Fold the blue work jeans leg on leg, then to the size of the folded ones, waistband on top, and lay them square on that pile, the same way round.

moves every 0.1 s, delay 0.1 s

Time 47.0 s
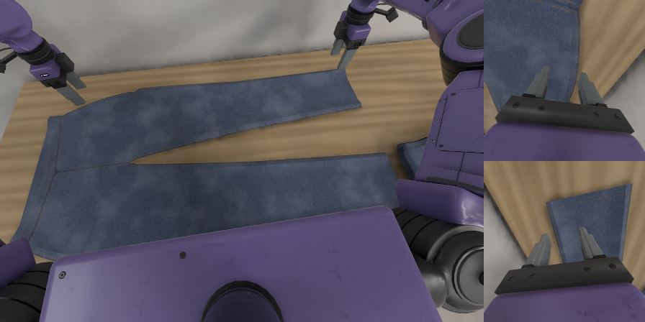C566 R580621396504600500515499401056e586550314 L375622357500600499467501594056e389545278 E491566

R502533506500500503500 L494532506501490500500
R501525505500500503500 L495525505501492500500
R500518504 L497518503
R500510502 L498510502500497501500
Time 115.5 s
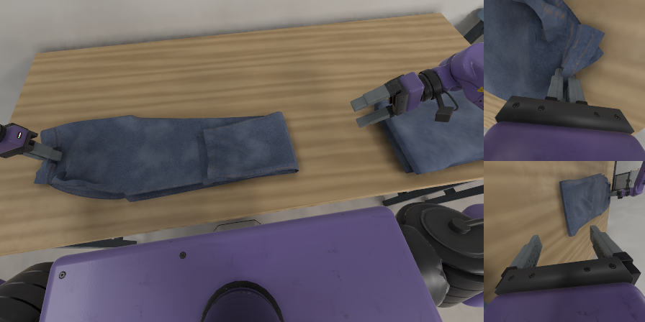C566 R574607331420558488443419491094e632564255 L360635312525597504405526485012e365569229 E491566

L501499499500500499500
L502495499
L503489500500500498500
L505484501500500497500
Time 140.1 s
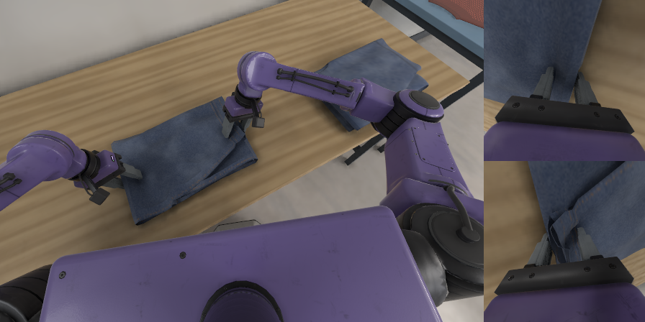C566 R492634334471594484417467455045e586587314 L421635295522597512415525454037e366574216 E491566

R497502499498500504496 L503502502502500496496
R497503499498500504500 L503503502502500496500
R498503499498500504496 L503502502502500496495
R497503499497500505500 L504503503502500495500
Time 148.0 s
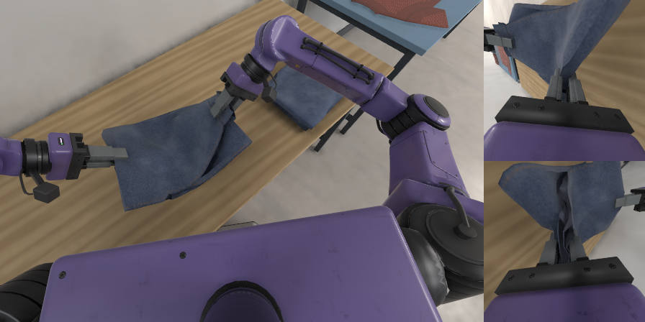C566 R483607330437570466439429466023e589587313 L429607300563570534439572467014e373581197 E491566

L501498499 B506500422
B506499418
B506499414
B506499412
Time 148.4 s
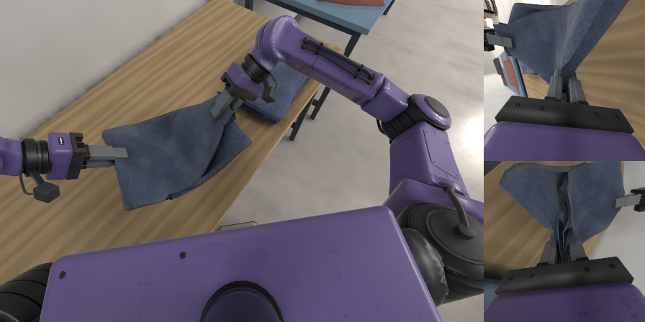C566 R483607330437570466439429467022e588587314 L429607300563570534439572467014e373581196 E491566

R502498500 L501499499 B507499410
R502498500500501501490 B507499409
B507499409
L500499500500501500495 B507499410
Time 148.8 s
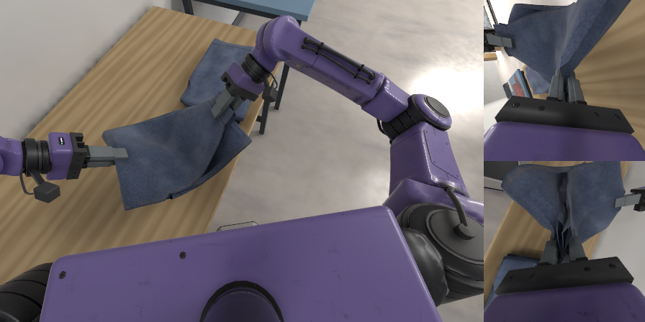C566 R484607330437570466438428467017e588587314 L429607300563570534439572467011e373581196 E491566

R501498499500500500492 L500499499500501500495 B507499411
R501498499500499500492 L500499499500500500495 B506499413
R500499499500500500492 B506499416
R500499499500500501492 B506499419
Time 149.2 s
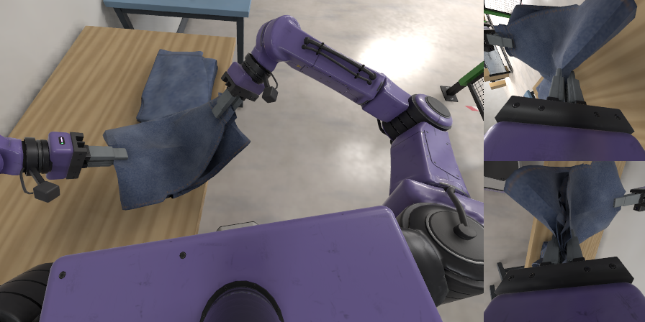C566 R484607330437570466438428467015e591587311 L429607300563570534439572467010e372581201 E491566

R500499499500500501493 B506499423
B505499428
B504499433
L499498498 B504499439
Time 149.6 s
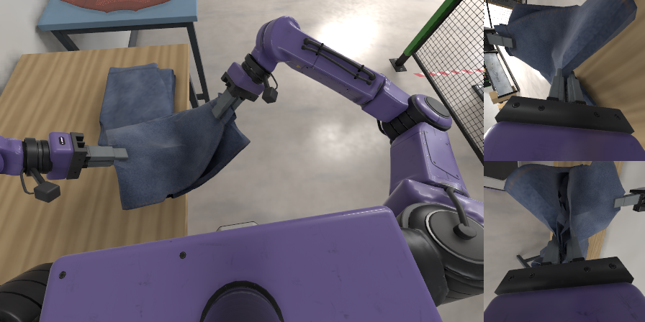C566 R483607330437569466439428467015e591587311 L429607300563570534439572466009e372581201 E491566

B504499445
B504499452
B503500459
R500498500 B502500466
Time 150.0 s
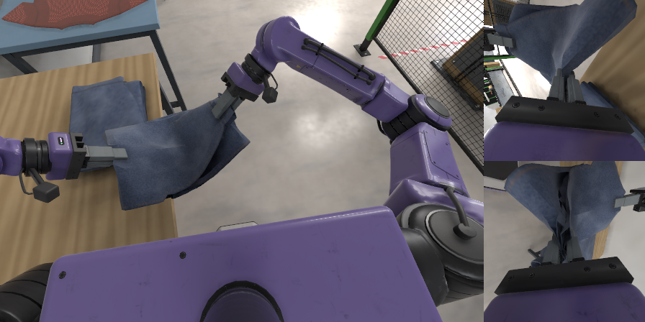C566 R483607330437569466439428466015e590587312 L429607300563570534439572466009e372581198 E491566

R500498499 B501500474
L499499498 B501500482
R499499499 B501500490
B502500496
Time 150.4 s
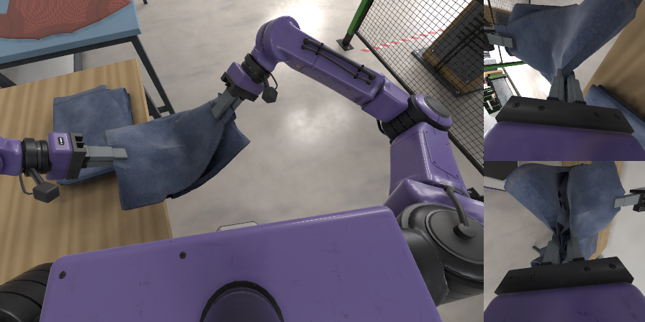C566 R483607330437569466439428466015e591587311 L429607300563570534439572467009e372581201 E491566

L499499499 B507500500
B514500501
R501499501 B523500501
R501500503499500499500 B531500502
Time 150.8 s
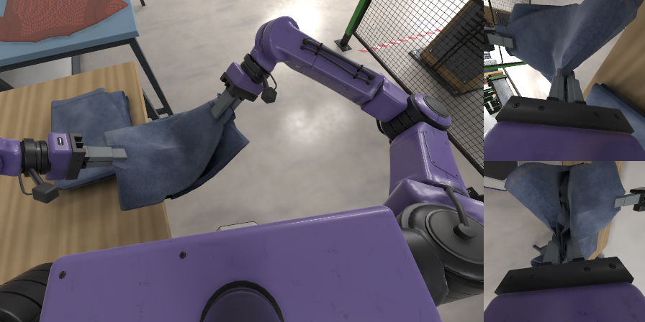C566 R483607330437570466439428466015e591588312 L429607300563570534439572467009e372581201 E491566

B539500503
B545500503
B552500502
B558500502
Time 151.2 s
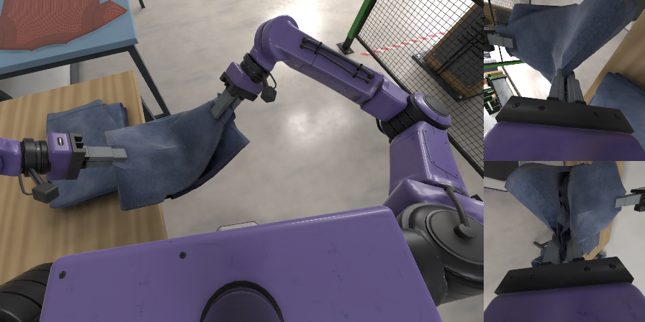C566 R483607330438570465439429466015e591587312 L429607300563570534439572467009e372581201 E491566

B563500501
B567500501
B571500501
B575500501
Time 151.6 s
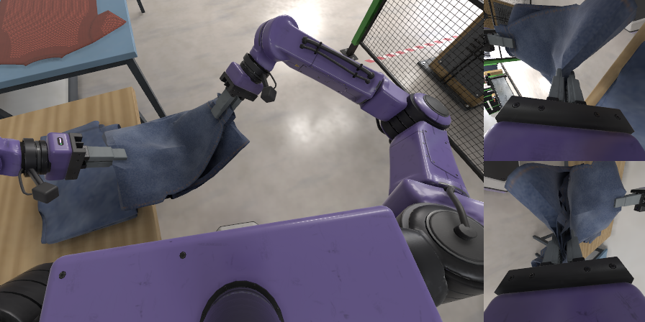C566 R483607330438570465439429466015e591587308 L429607299563570534439572467009e373581197 E491566

B577500500
B578500500
B578500500
R501498499 B577500500
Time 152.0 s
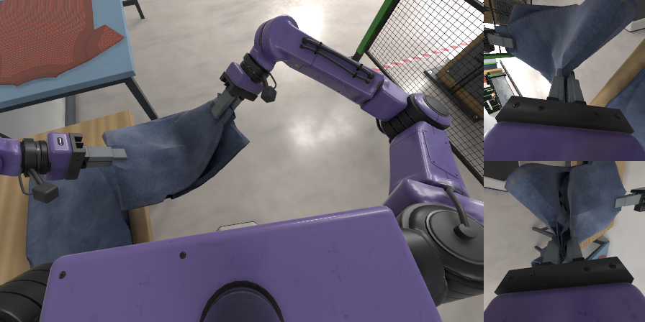C566 R483607330438570465439429466015e591587308 L429607299563570534439572466009e373581196 E491566

B576500500
B573500500
B570500500
B566500500
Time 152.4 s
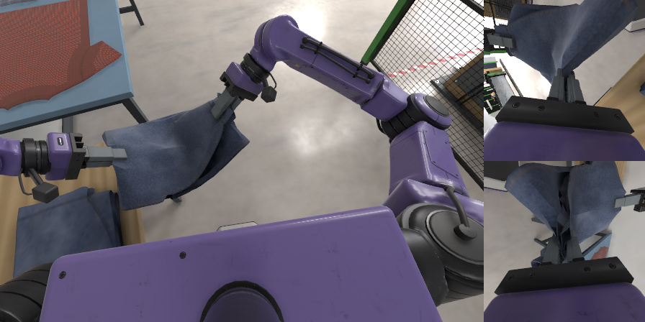C566 R483607329438570465439429467015e591587308 L429607299563570534439572466009e373581197 E491566

B562500500
B556500500
B550500500
B543500500
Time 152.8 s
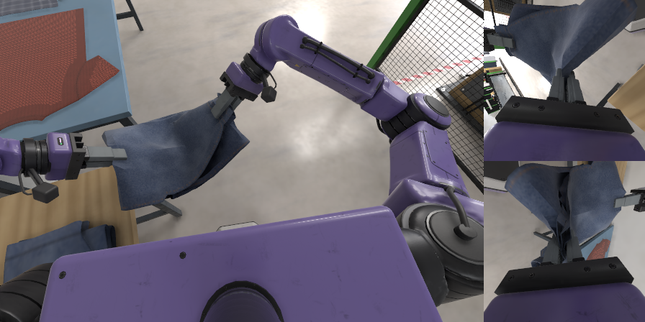C566 R483607329438570465439429467015e591587311 L429607299563570534439572466009e372581200 E491566

B536500500
B529500500
B521500500
B513500500
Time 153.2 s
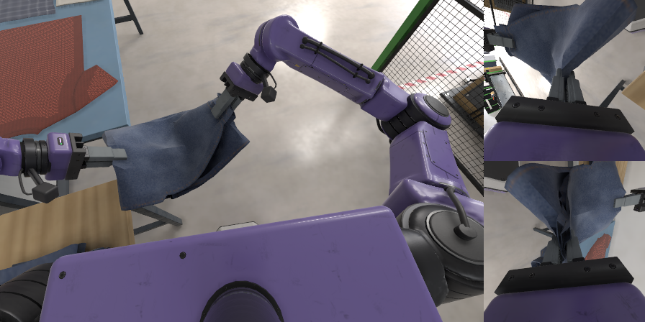C566 R483607329438570465439429467015e591587311 L429607299563570534439572466009e372581200 E491566

B505500501
B501500504
B500500510
B501500519
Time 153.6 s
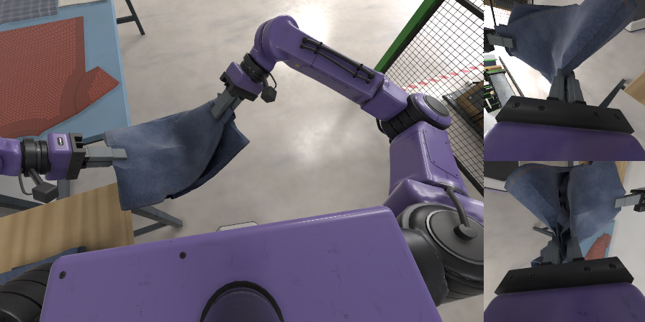C566 R483607330438570465439429466015e590587312 L429607300563570534439572467009e372581201 E491566

B502500528
L498500500 B503500536
R499499500 B503500543
L499499498 B503500551
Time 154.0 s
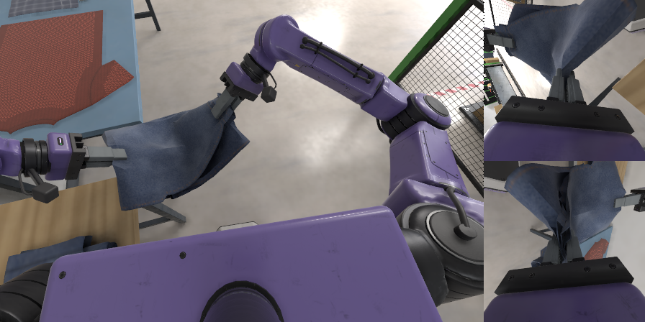C566 R483607329438570465439429467015e592587310 L429607299563570534439572466009e372581202 E491566

B504501558
R500498499500500501500 B505501564
L499499499 B506501569
R500499500 B506501573
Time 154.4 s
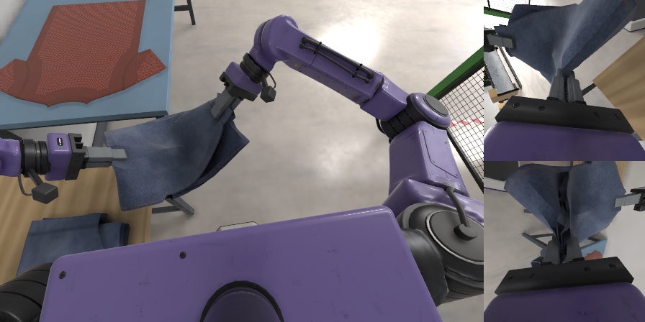C566 R483607330437570465439428467015e592587309 L428607299563570534439572467009e372581203 E491566

B506501578
L500499499500499500500 B506501582
B506501586
L499499499 B506501588
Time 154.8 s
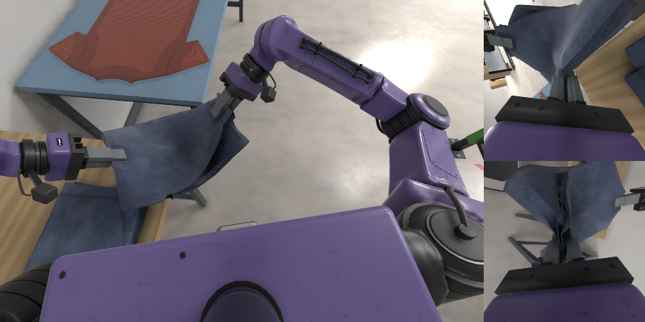C566 R483607330437570465439428467015e590587312 L428607299563570535439572466009e373581200 E491566

B507501590
B507501590
L500499499 B507501591
B506501590
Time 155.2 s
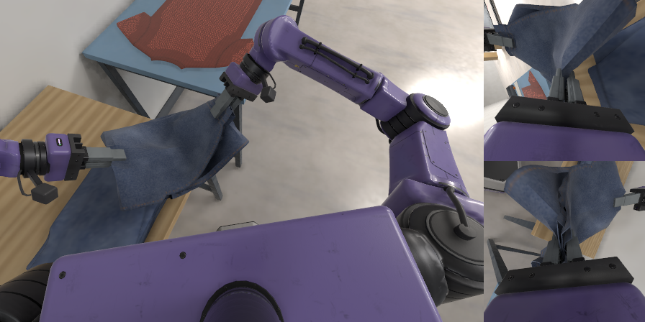C566 R483607329437570465439428467015e590587312 L428607299563570535439572466009e373581199 E491566

B506501589
B506501586
B507501584
B506501581
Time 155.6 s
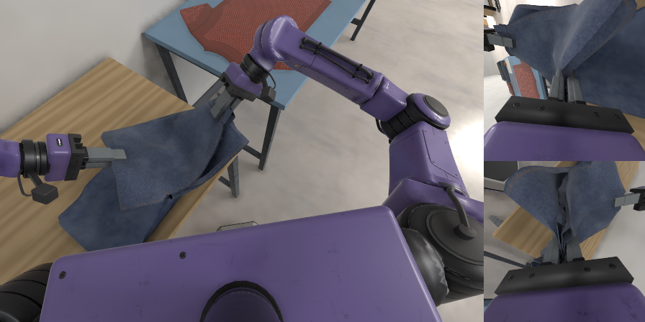C566 R483607330437570465439428467014e593587309 L428607299563570535439572466009e372581203 E491566

B506501577
B505501572
B505501566
B504501560
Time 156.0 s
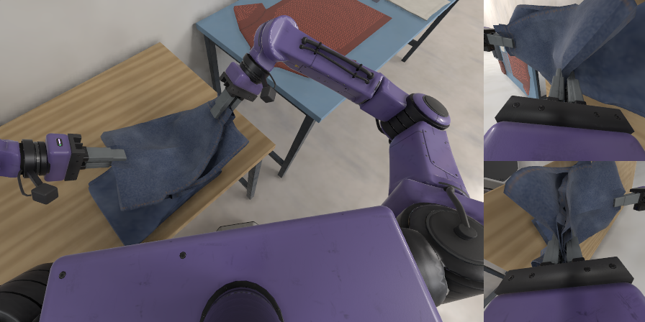C566 R483607330437570465439428467014e591587312 L428607299563570535439572466009e373581200 E491566

B504501554
L501499500 B503501548
B503501541
B502501533
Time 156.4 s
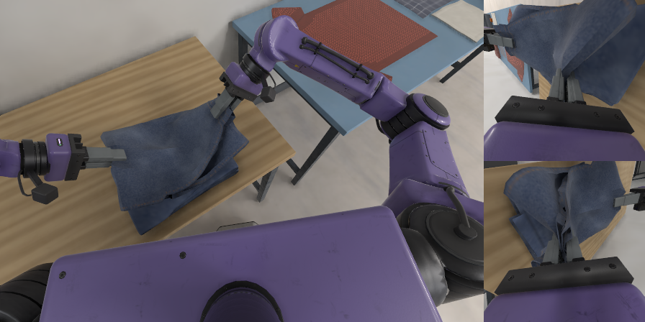C566 R483607329437570465439428467014e592587310 L428607299563570535439572466009e373581201 E491566

R502498500 B502501525
B501501517
R503498500 L501499500500501500500 B500501510
L501499500
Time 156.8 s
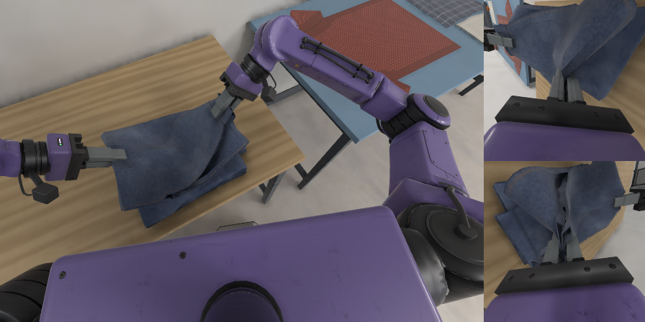C566 R483607330437570465439428467014e591587311 L428607299563570535439572466009e373581200 E491566

hold
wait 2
B500500500
hold
hold
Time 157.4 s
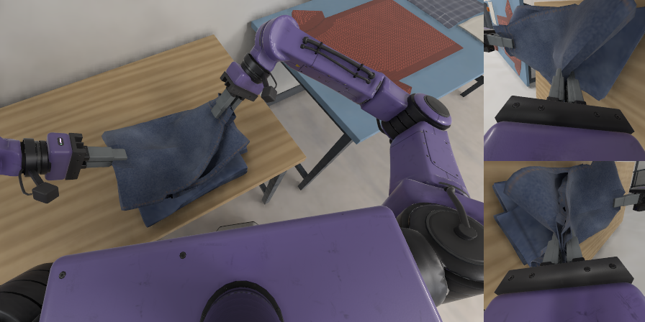C566 R483607330437570465439428467014e591587312 L429607299563570534439572467009e372581200 E491566

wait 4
R500503500 L500503500
R500506500 L500506500500499500500
R501511500 L500511500
R501512500 L500512500
R501515500 L500514499
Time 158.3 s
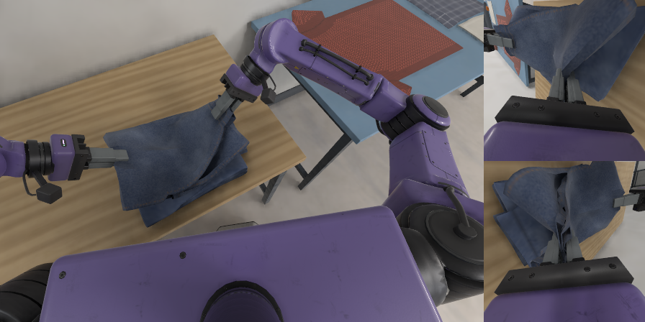C566 R483609330437569465439428467014e591588311 L429610300563570534439572467009e373581200 E491566

R501516500 L499516499
R501518501e500509497 L499518500
R501519501e500511496 L499519500
R501521501e499512496 L499520500
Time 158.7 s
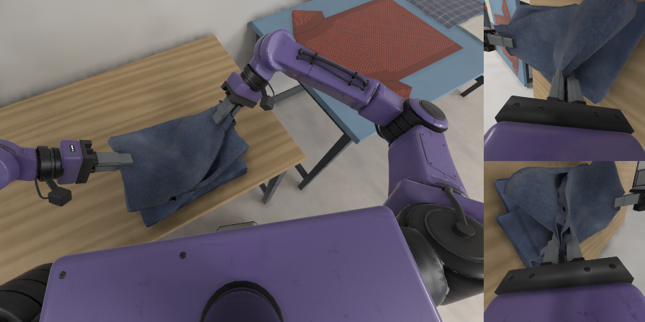C566 R483614330437569465439428467014e591590311 L428615300563570535439572467009e373581200 E491566

R501522501e500511496 L498522499
R502523501e501511495 L497524499
R503524501e501511495 L497524499
R504524502 L496524498
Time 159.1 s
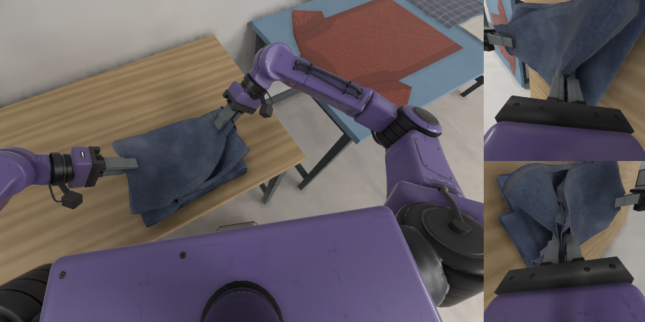C566 R483623330437569465439428467014e591595309 L428624300563570534439572467009e373581200 E491566

R505524503501500500500 L495524497
R505523504 L494523497499500502500
R506522504501500499500 L493522496499500503500
R506520504501499498500 L493520496498500504500
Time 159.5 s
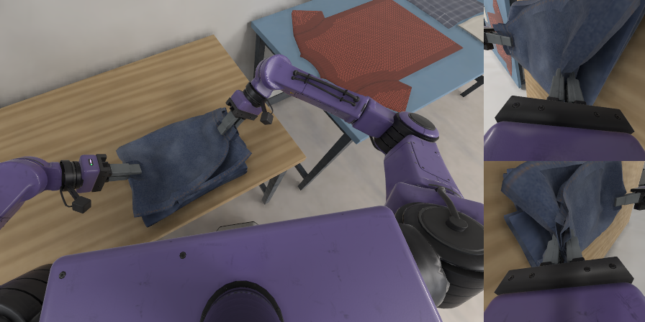C566 R485631332437570466439428467014e592597308 L426632299562570534438571466009e373581199 E491566

R506518503502499498500e500506497 L493519496498499504500
R505516503502500498500e500506497 L494516497497500504500
R505514503502500498500e500506497 L494514497498500504500
R505513503501500498500 L494512498498500504500
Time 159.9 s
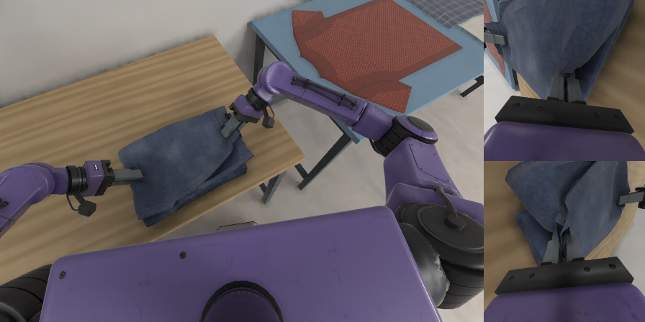C566 R487636333438571466438430466014e592599307 L424637298560573533436568465009e373581199 E491566

R504513502 L494512498498499504500
R502512502501500497500 L495510499
R500508502 L495509500497500503500
hold
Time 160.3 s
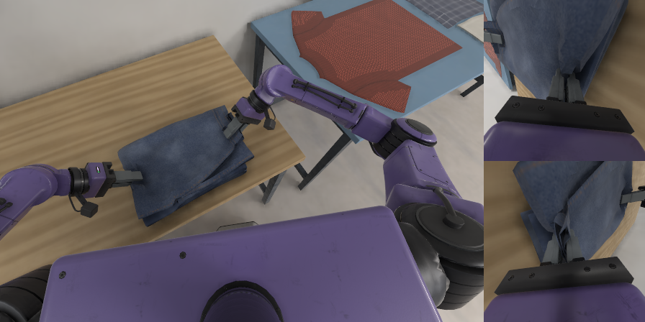C566 R488639334438572467437430465015e591600307 L423639298558574533435567464010e372581200 E491566

hold
hold
R500503501 L496505500
R499501501501500497504 L496502500498500503506
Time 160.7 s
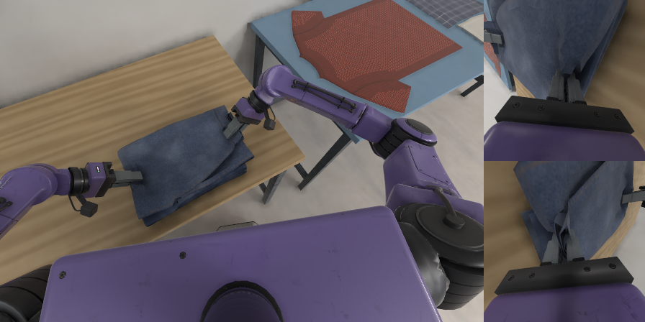C566 R488639334439572467437430465015e591600307 L423639298558575532434567464010e372581201 E491566

R499500501 L496501500
R500500501501500496514 L497500500498500504515
R500500501502500495500 L497500500497500505500
R501499501503500493490 L499499500497500506493
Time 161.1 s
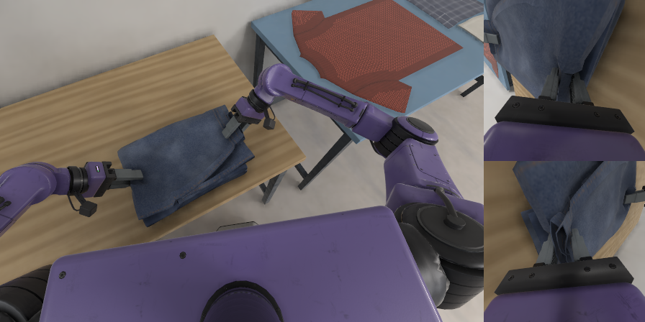C566 R489639334441574468435432465030e592599307 L423639297556577531433564463026e372580200 E491566

R502499501506500489490 L499499499494500510500
R503500502508500485505 L498500498492500515500
R504500503510500482500e489484512 L495500498490500518507
R505500504510500482508 L495501498490500519514
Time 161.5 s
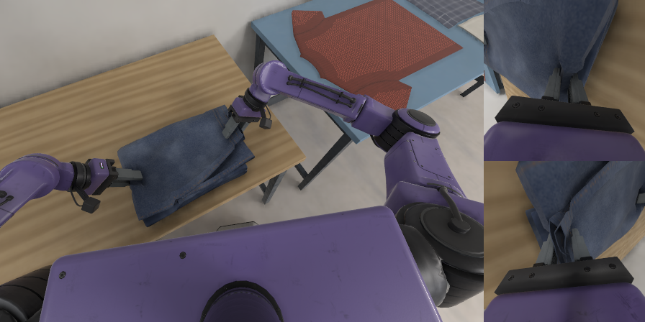C566 R489638334451583473427444460030e591595309 L422639297546585525426553459020e370578204 E491566

R505500503509500484500 L495501498491500516500
R504500502507500487508 L496500498493500514509
R504501502506500489500 L496500498494500511500
R504500502505500491506 L497500498495500510506
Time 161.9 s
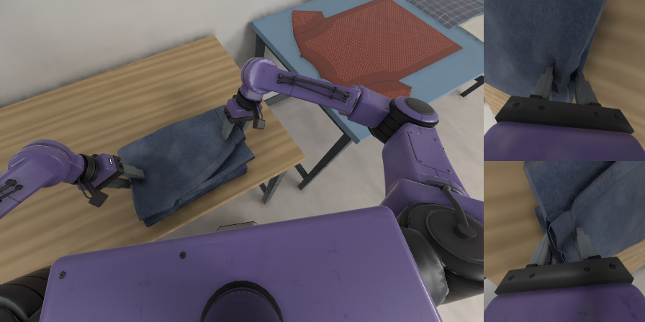C566 R491639335468593483418464456046e586589313 L420639296528595515417532454043e367574214 E491566

R504500503504500492500 L496501498496500508500
R505500503503500494500 L496501498497500507500
R505501503502500495500 L495501498497500505500
R506501503502500497500 L495501497
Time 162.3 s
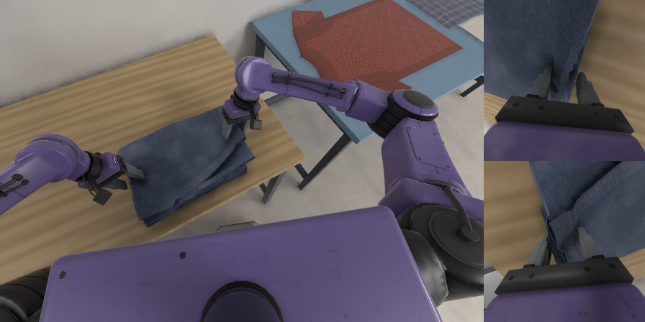C566 R492639336476596487416472454053e585586315 L419639295520597511415523453049e366573217 E491566

R508501504501500498500e502501499 L493501496498500502500
R511501506501500498505e505501498 L490502495499500501504
R513501507e507502497 L488502494
R515501508 L486502493
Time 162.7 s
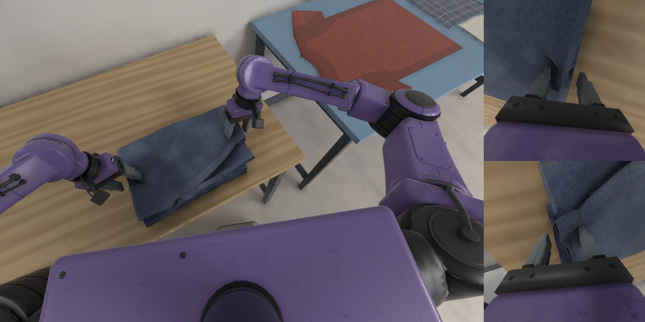C566 R495638338478597488415475454058e586586314 L417639294519598510414521453054e367574215 E491566

R516501509500500499496 L485502492500500501496
R518501510 L485501492
R518501510 L486501492
R518501510 L487500493499500501500
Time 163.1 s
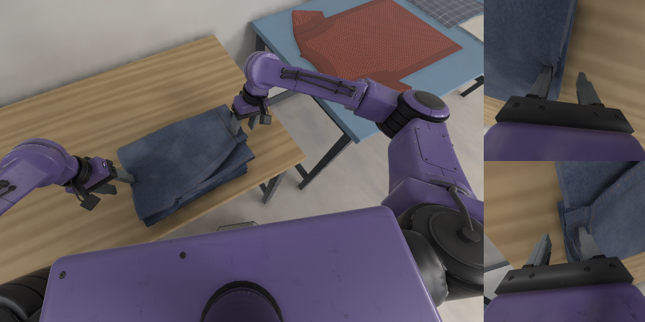C566 R500638340478597488415475454054e589586313 L412639291518598510414521453050e368575211 E491566

R515501508 L488500494
R513500507 L489500494
R511497505 L490497494
R510493504500500500503e506499497 L491493494500500500505
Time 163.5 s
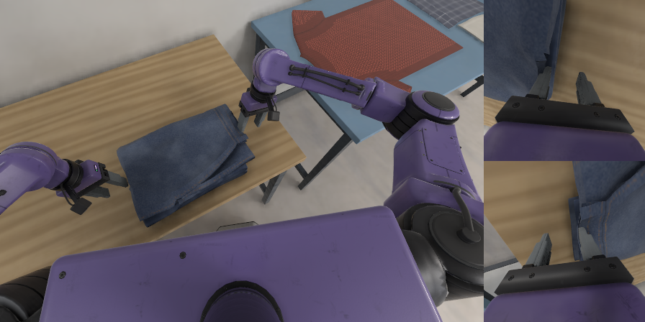C566 R505638343478597488415475454054e592585312 L408639289518598510414520453050e370576206 E491566

R508489503e505497498 L493489495
R508486503500500500503e505496498 L494486495500500500503
R508484503 L493484495
R509484503 L493484494500500500503
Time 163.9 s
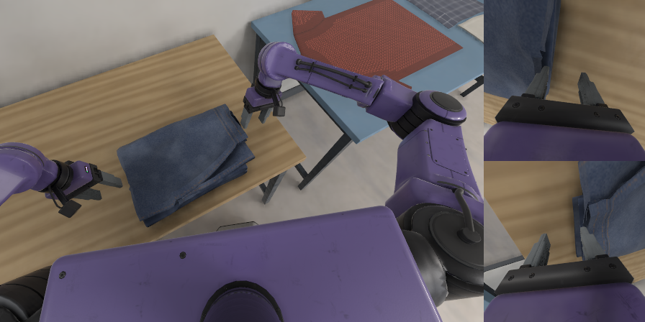C566 R508635344478597488415475454060e594584311 L406635287518598510414520453058e371577202 E491566

R509483503 L493483494
R509482503500500500506 L493482494500500500505
R509480503 L493480494
R509479502500500500504 L492478494500500500505
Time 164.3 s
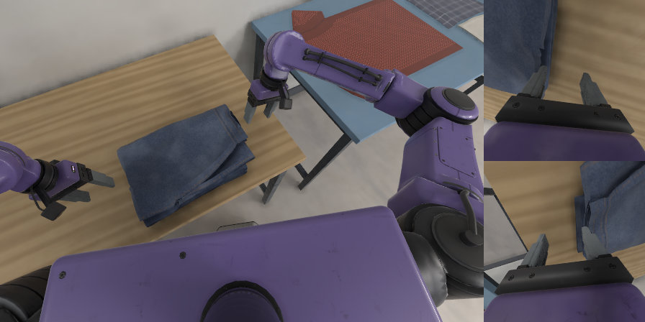C566 R512628345478597488415475454066e597580310 L403629285518598510414520453066e373578198 E491566

R510478502e507492497 L493477493
R510478502e505493498 L493477493
R507484501 L496484495
L498491497
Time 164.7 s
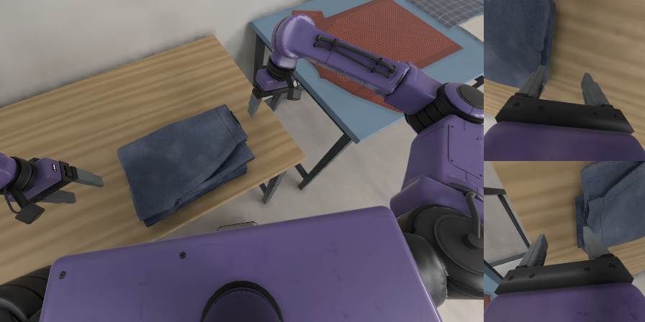C566 R515621346478597488415475454070e598577310 L400621283518598510414520453071e374578196 E491566

L499498499499500500500
L499500500
hold
R501499500500500500504 L500499499500500500503
